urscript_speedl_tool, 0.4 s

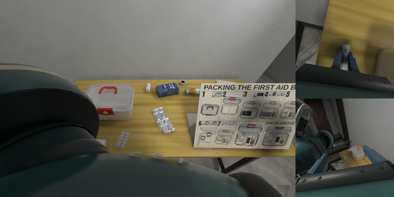R 303 101 144, -94 9 33, 33 -2 94, 110. L -427 574 470, 0 91 42, 100 0 1, 19. Base. Head 38 48. Camera 1352, 0 74 67, 100 0 0

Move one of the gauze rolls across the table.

speedl(in_tool([0.000, 0.000, 0.000, 0.00, 0.00, 0.00]), a=5) # right
rq_move(0) # right
speedl(in_tool([-0.010, 0.000, 0.018, 0.00, 0.00, 0.00]), a=5) # left
rq_move(213) # left
set_base([0.000, 0.000, 0.000])
set_head([0.00, 0.00])
